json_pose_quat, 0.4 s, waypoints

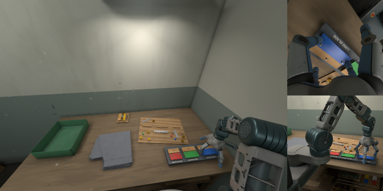R 359 -380 57, -1 0 -100, 0 100 0, 98, tips 0 -59 157, 98 0 156, 0 58 157, -98 0 156. Base. Camera 29 152 773, 85 -10 -52, -12 -99 0
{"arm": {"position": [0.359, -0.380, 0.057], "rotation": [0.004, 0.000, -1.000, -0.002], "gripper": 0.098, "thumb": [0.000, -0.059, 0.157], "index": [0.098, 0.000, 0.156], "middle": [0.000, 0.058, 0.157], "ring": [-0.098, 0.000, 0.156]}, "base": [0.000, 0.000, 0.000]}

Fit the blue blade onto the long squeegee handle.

{"arm": {"position": [0.359, -0.380, 0.049], "rotation": [0.003, 0.000, -1.000, -0.001], "gripper": 0.083, "thumb": [0.000, -0.042, 0.155], "index": [0.097, 0.000, 0.156], "middle": [0.000, 0.033, 0.153]}}
